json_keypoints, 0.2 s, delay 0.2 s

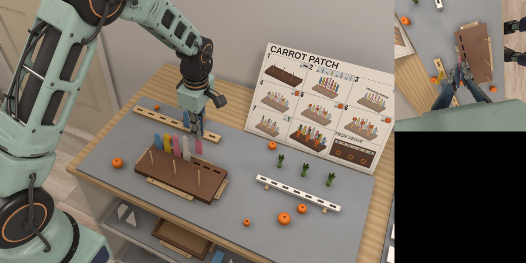R 513 -85 157, 0 0 -100, -100 1 0, 5. Base. Camera -95 -427 912, 59 34 -73, 47 -88 -3
{"arm": {"points": [512.4, -85.1, 276.6, 525.2, -85.2, 156.6, 500.4, -85.0, 156.6]}, "base": [0.0, 0.0, 0.000]}

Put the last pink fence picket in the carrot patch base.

{"arm": {"points": [493.1, -87.1, 262.0, 502.5, -87.1, 142.0, 482.4, -87.0, 142.1]}}
